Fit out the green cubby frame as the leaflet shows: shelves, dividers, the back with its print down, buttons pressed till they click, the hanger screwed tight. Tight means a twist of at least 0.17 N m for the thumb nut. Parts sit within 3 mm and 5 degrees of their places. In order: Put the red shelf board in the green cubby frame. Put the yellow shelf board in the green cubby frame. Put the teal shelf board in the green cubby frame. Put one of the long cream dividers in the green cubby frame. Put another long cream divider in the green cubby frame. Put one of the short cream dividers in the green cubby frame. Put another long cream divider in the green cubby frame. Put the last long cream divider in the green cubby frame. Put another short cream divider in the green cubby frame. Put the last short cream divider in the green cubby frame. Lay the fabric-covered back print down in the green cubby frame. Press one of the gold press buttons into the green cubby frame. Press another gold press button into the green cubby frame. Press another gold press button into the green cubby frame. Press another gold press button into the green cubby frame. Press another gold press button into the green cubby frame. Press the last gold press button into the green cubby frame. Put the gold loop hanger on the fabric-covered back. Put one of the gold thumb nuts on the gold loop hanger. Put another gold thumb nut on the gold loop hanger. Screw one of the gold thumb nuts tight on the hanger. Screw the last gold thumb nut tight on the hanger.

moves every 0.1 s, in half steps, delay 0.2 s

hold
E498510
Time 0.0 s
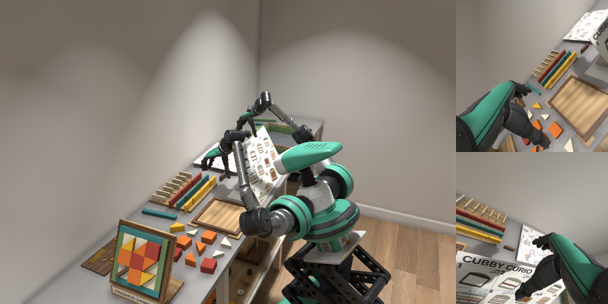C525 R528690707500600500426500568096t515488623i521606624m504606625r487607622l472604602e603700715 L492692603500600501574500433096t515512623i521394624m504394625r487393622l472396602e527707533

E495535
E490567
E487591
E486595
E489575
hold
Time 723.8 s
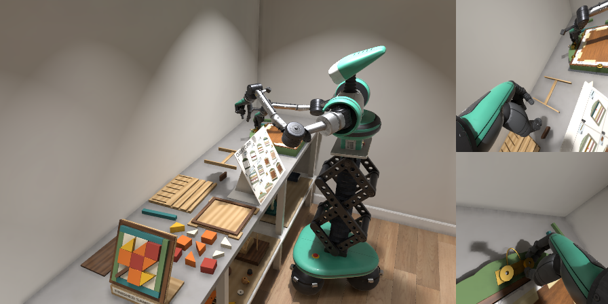C525 R558754881499600500470500595015t513530624i524560626m505559624r490541557l479540552e651705844 L527685743500600500551500414020t515478624i515429625m506457574r490459566l479461560e580674659

R501498502499510498500
R501498502499526498500
R501498502502528499500
R501498502502516499500
hold
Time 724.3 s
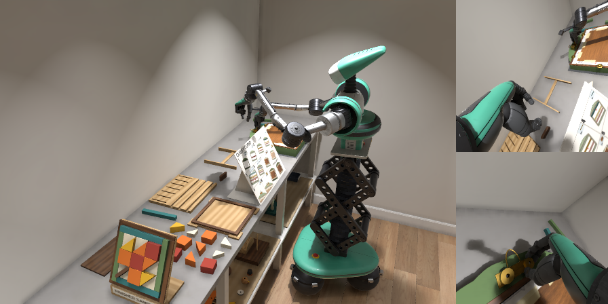C525 R558754881500600499480501598015t513530624i524560626m506559624r490542556l478541551e649704843 L527685743500600500551500414020t515478624i515429625m506457574r490459566l479461560e580674659

Rt508526491r500501500
hold
R501498502500502500500
R501498502500516500500
R501498502500530500500
R501498502500524500500
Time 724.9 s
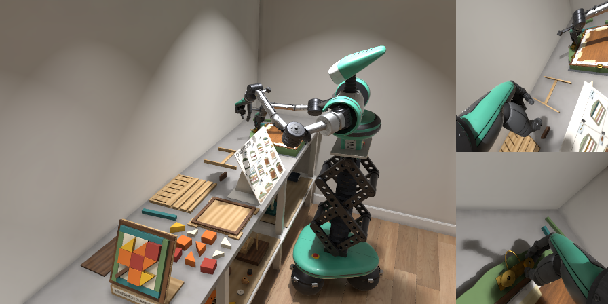C525 R558754881500600500485500599015t513530624i524560626m506559625r490543556l478541551e647704841 L527685743500600500551500414020t515478624i515429625m506457574r490459566l479461560e580674659

hold
R502498504500502500500t510526490m500492496
hold
hold
R501498502500518500500
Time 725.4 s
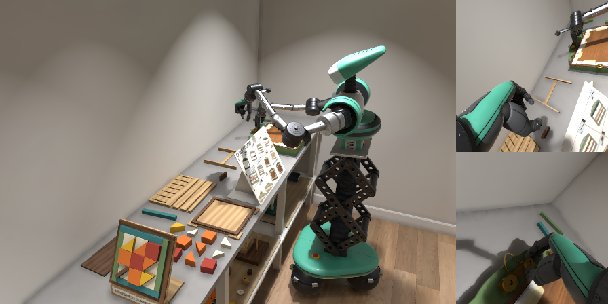C525 R558754881499600500499500600014t512530624i524560626m506560625r490543556l478541551e643702839 L527685743500600500551500414020t515478624i515429625m506457574r490459566l479461560e580674659

R501498502500532500500
R501498502500526500500
hold
hold
Rt511526490i497486494
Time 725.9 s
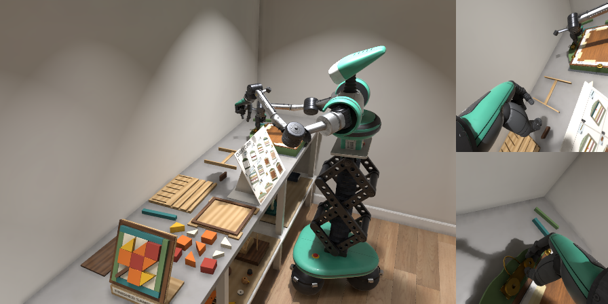C525 R558754881499600500513500599014t513530624i524560626m506560624r490543556l478541551e639700836 L527685743500600500551500414020t515478624i515429625m506457574r490459566l479461560e580674659

hold
R500500500
hold
hold
hold
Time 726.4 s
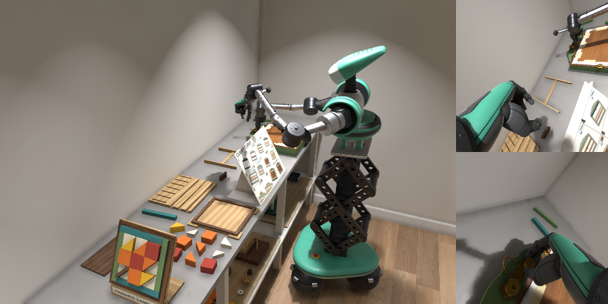C525 R558754881499600500514500599014t515530624i525560625m506560624r490543556l478541551e638700835 L527685743500600500551500414020t515478624i515429625m506457574r490459566l479461560e580674659

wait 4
Rt506518494i497490496m500494498
R500500500t502505499i499497499m500498499
Rt500499500i500501500m500501500
Rt500499500i500501500m500501500
Rt501499500i500502500m500502500
Rt501498500i500502500m500503500
Rt501495500i500508500m500507500r500499502l500499501
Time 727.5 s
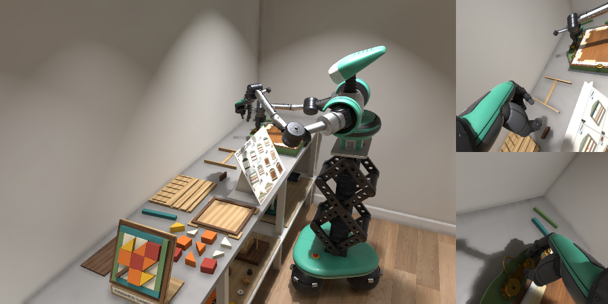C525 R558754881499600500514500599019t514527625i525562626m506561625r490543556l478541551e638700835 L527685743500600500551500414020t515478624i515429625m506457574r490459566l479461560e580674659

Ri499507500r500497503l500499503
Ri499504500m500504501r500497504l501497504
Rr500499506l501499505
Rr500500505
Rl500500502
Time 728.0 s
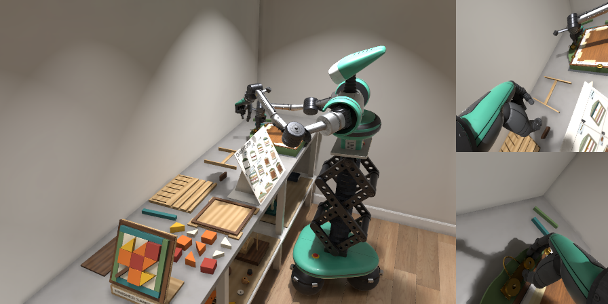C525 R558754881499600500514500599030t515523624i524569626m506568625r490540560l479539554e638700835 L527685743500600500551500414020t515478624i515429625m506457574r490459566l479461560e580674659

Rr500500502l500500502
Rr500500502
Rt500501500l500500502
hold
R501498502500480500500t499501500
R501498502500448500500
R502498504500424500500t500501500
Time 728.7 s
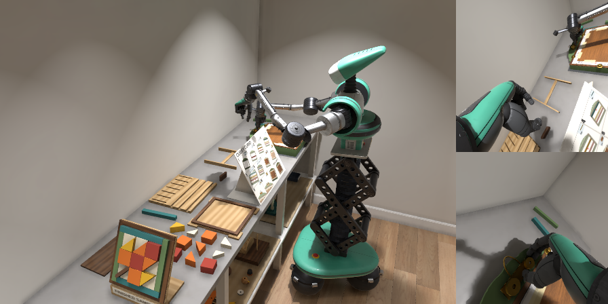C525 R558754881499600500513500599030t515523624i524569626m506569625r490540566l478539559e638700835 L527685743500600500551500414020t515478624i515429625m506457574r490459566l479461560e580674659

R504498503500414500500
R503498501500414500500
R502500499498414501500
R499498498499434503500e545496530
R500498500
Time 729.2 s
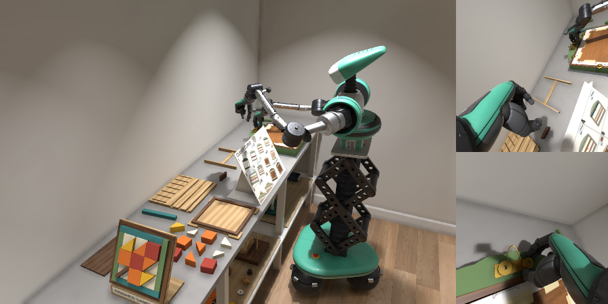C525 R558753882501600500449500586029t515524624i524569626m506569625r490540566l478539559e654706845 L528685743500600500551500414020t515478624i515429625m506457574r490459566l479461560e580674659

hold
R500500500498498501500
R500500500
R500500500500500500500
hold
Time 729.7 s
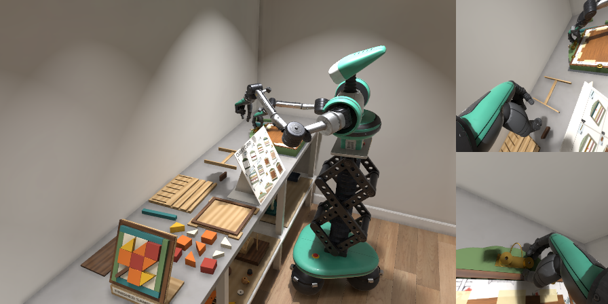C525 R558753882500600500431500572029t515524624i524569626m506569625r490540566l478539559e660705849 L527685743500600500551500414020t515478624i515429625m506457574r490459566l479461560e580674659

hold
Rt500503500i500496500m501496500
Rt500505500i500494500m501495500
Rt500505500i500494500m500495500
Rt500505500i500494500m500494500
Rt500499500i500498500m500494500
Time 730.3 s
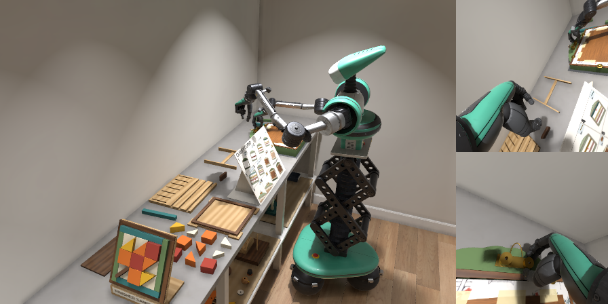C525 R558753882500600500431500573023t515527624i524565626m507565626r490540566l478539559e660705849 L527685743500600500551500414020t515478624i515429625m506457574r490459566l479461560e580674659

Rt500499500m500497500
Rt501512497i499493498m499496498r500500499l501500499
Rt502521494i498489497m499493496r500500497l501500497
R502500499500504500500t502521493i498489496m500492496
R500500500500518500500t502521493i498489496m500492496r500500497l501500497
R500498500500534500500i498488496r500500497
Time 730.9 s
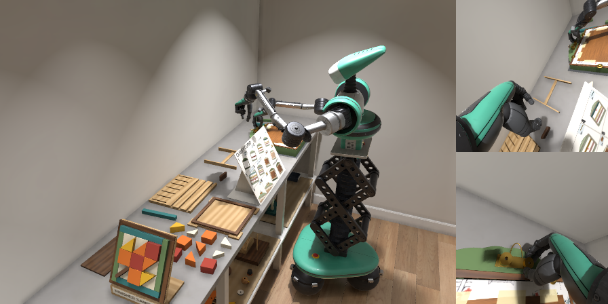C525 R558753882500600500431500573016t515529624i524561626m506560625r490540565l479539558e660705849 L527685743500600500551500414020t515478624i515429625m506457574r490459566l479461560e580674659

R500498500500542500500r500500497l500500498
R501498502500542500500t503519494r500500497l500500498
R501498502499542498500t505519494m500491496r500500497l500500498
R501498502499540498500t507522493i497488496m499490496l500501498
R501498502502526499500t509525491i496487495m499489495r500501498
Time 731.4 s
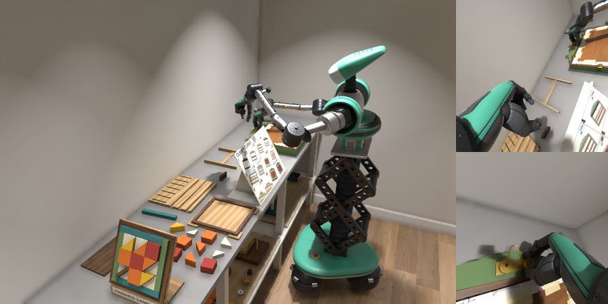C525 R558753881499600499453500588015t512531624i525560626m506561625r490540560l479539554e655706846 L527685743500600500551500414020t515478624i515429625m506457574r490459566l479461560e580674659

Rt510527490i496486495m499488495l500501499
Rt511527490l500501499
Rr499501499
Rt512528489l500501499
R501498502500510500500
R501498502500526500500r500501499
